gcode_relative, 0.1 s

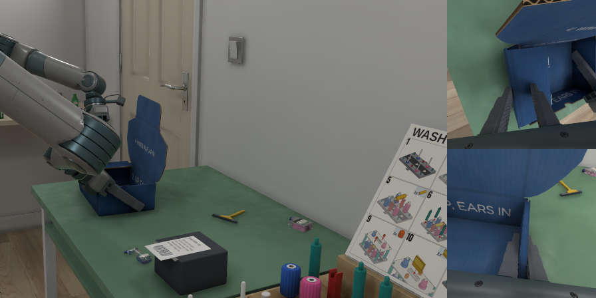R 617 -104 780, 77 -8 -63, -11 -99 -1, 9. L 609 145 842, -5 -47 -88, -9 -88 47, 35. Base. Camera 36 -1428 1298, 53 82 -24, 84 -53 4

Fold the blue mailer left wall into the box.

T1 G91 G1 X0.0 Y0.0 Z0.0 A0.0 B0.0 C0.0 S7.3
T2 G91 G1 X-0.3 Y-3.3 Z0.3 A0.2 B-0.2 C0.2 S22.8
